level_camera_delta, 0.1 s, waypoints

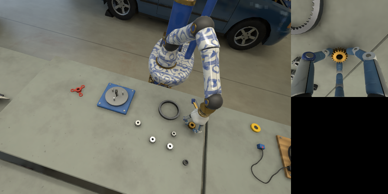R 350 754 340, 0 100 0, 96 0 -27, 42, tips 0 -28 147, 25 14 147, -26 15 147. Base. Camera 774, 9 82 56, 99 -11 0

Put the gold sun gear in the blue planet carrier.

R499500500500500500483t500507498i491495497m509495497 B500500500
